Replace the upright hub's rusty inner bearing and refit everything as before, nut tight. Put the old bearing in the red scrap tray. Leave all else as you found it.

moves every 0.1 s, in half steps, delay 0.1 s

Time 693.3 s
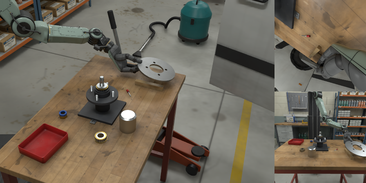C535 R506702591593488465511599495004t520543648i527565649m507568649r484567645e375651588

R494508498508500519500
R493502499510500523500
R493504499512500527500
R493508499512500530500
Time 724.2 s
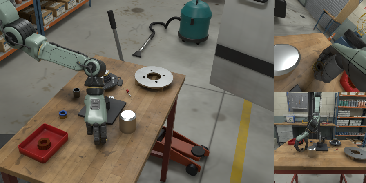C535 R468718484500600500505500400040t519526648i530585650m508586650r486549572e385643547

hold
R500498500r500501497
R500484500
R500466500500498500500
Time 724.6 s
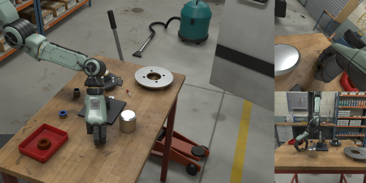C535 R468717484500600500505500400040t519526649i530585650m507586650r486550569e384643547

R499444507500496500500r500502498
R499426517500492500500
R498418532500488500500
R498414542500484500500
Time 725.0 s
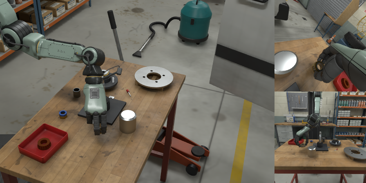C535 R468702488500600500511500401040t519526649i530585650m507586650r486552567e380647549

R498418552500484500500
R498422559502484501500
R497428566500484503500
R498432572502484501500
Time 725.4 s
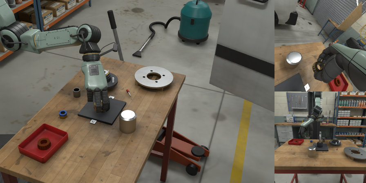C535 R468686498501600500522500402040t519526649i530585650m507586650r486552567e377649553

R497438576502484501500
R497440579502484501500
R496448583502484501500
R498460584502484501500
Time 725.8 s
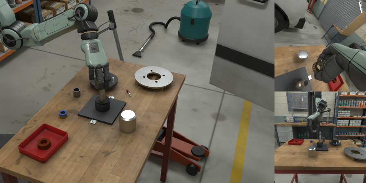C535 R467672517501600500535500406040t519526649i530585650m507586650r486552567e376651560

R498490572
R500516553500496500500
R500518530
R498508509502500501500
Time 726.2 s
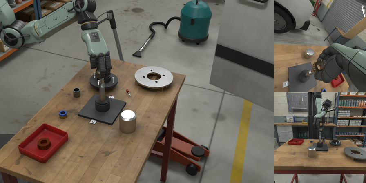C535 R466672529501600499539499408040t519526649i530585650m507586650r486552567e373653565

hold
hold
R502504501
R503510500500500503500
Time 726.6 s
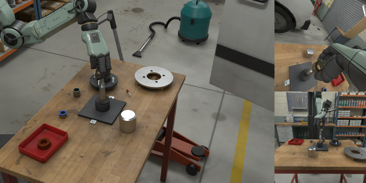C535 R466673529500600500539500408040t519526649i530585650m507586650r486552567e374653565

R501518498
R500526500
R500538500
R500546500
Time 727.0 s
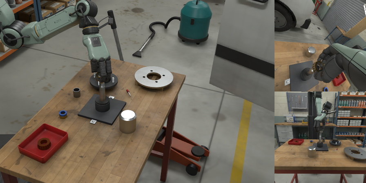C535 R467679529499600500539501408040t519526649i530585650m507586650r486552567e372653565

R500550500
R500550500
R497546500
R497546500
